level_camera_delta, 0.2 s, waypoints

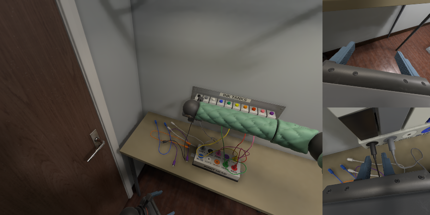R 199 661 675, 24 82 52, 91 0 -42, 26. L 21 860 272, 74 50 45, 52 0 -85, 100. Base. Camera 1673, 0 65 76, 100 0 0

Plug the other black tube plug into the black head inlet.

R499499499500500500500 L500500500 B500500500
